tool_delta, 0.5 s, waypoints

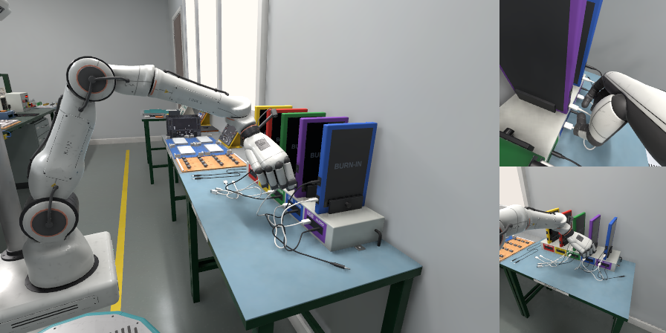R 120 338 838, 34 93 15, 37 1 -93, 5, tips 25 48 155, 25 86 156, 9 62 101, -14 58 90, -30 56 84. Base. Camera 452, 1 30 95, 100 -2 0

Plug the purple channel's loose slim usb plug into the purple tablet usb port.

R498502502500500500498t500501500i499499500m500500505r500499503l500500501 B500500500
